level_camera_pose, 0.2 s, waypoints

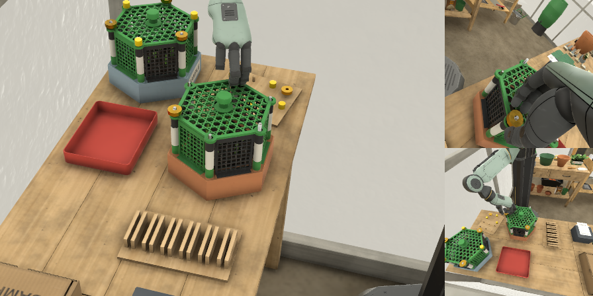R 52 851 1210, 0 100 -2, 12 -2 -99, 35, tips 20 29 149, 31 83 150, 9 83 150, -13 49 79. Camera 1038, 2 67 75, 100 -3 0
R513713552500600498512498401035t500500500i500500500m500500500r500500500

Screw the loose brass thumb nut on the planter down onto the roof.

Rr500500499
